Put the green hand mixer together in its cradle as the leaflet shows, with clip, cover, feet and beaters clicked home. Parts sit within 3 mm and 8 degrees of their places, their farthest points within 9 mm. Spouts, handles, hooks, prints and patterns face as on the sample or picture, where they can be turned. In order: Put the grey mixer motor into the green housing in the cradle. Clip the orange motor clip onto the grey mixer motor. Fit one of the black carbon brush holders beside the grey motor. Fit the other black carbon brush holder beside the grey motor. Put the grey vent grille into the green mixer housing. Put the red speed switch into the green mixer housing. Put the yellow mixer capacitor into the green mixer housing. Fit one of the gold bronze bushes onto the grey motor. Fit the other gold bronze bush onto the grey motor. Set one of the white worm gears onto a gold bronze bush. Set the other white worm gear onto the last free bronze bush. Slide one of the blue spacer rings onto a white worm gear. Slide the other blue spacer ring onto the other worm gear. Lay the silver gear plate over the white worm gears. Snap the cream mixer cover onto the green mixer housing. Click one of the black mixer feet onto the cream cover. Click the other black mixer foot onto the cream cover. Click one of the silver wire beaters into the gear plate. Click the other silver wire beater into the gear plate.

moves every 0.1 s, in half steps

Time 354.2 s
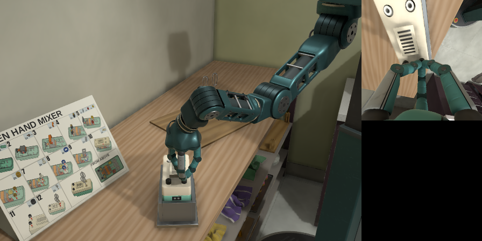C526 R501634440500600500578500438000t500491653i507504654m492504653e564593470

R500504500t500504498i494496497m506497497
R500514500t500505497i493496496m506496496
R500522500t500505498
R500528500
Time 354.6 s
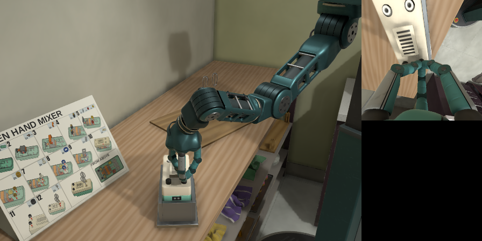C526 R502635440500600500578500438000t500492653i506504653m493504653e564593470

R500536500
R498544500
R498546500
R498546500t500505497i492496497m508496496
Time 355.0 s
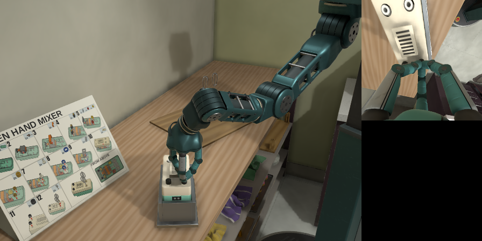C526 R502636440498600499578501438000t500492653i506503652m493504652e564593470

Rt500506497i491495497m509495496
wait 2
R498534500t500506497
R498520500
R498508500i491495496
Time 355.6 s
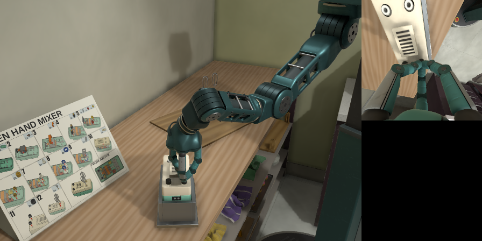C526 R502635440499600499578500438000t500492653i506503652m493504653e564593470

R498494500i492495496
R498482500t500499499i498499498m502499498
R498472502t500487500i511506500m490506500
R499466508500502500500t500479500i519511500m482511500
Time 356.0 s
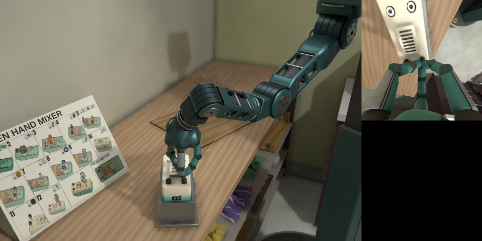C526 R501632440500600500578500438003t500489652i507504652m492505652e564592469

R493466520500504500500t500481500i519511500m482510500
R477470554500508500500
R466478588500510500500
R463486609500512500500
